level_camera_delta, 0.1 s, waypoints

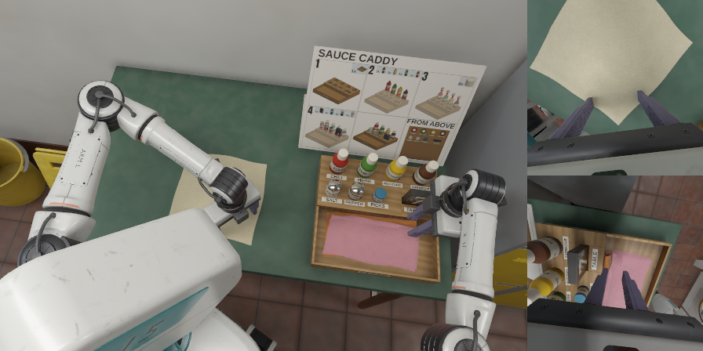R 387 934 269, -13 99 0, -13 -2 -99, 32. L -62 1000 297, 0 100 0, 81 0 58, 100. Base. Camera 1838, 1 92 40, 100 -1 0

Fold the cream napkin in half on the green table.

R476489500500500500503 L498487501501500500496 B500500500
